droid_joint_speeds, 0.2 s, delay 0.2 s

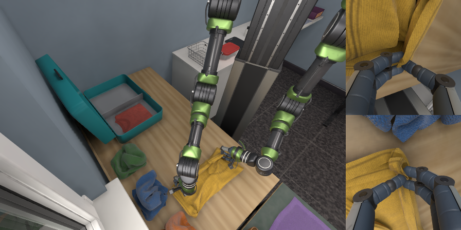R joints -13 28 52 11 -65 132, 614 -125 38, -15 -35 -92, -53 -76 37, 0, tips 0 -4 140, 12 9 145, -12 6 144. L joints -5 -5 82 72 -96 83, 346 16 43, -24 -52 -82, -10 -83 56, 0, tips 0 6 140, 12 -6 144, -12 -6 144. Torso joints 718. Base. Camera 909 -42 942, -58 -27 -77, -46 89 3

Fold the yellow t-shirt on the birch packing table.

[0.00, 0.03, -0.10, -0.08, 0.02, 0.01, 1.00, 0.000, 0.000, 0.000, 0.000, 0.000, 0.000, 0.000, 0.000, 0.000, -0.02, 0.02, -0.06, 0.00, 0.03, -0.03, 1.00, 0.000, 0.000, 0.000, 0.000, 0.000, 0.000, 0.000, 0.000, 0.000, 0.000, 0.000, 0.000, 0.00]
